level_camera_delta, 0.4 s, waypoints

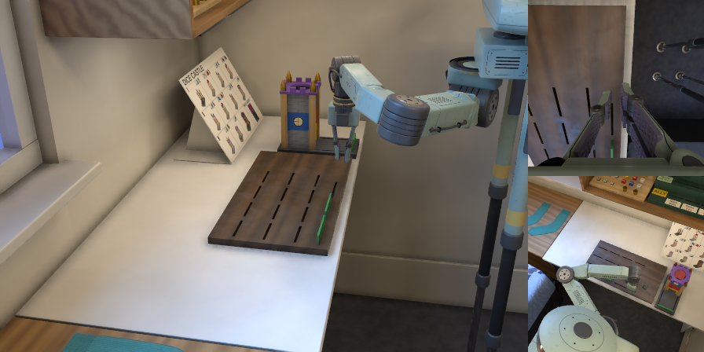R 204 682 1574, -1 100 1, 97 1 -23, 14. Base. Camera 770, -1 43 90, 100 3 0

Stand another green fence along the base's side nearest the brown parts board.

R459509360500501499500 B500500500
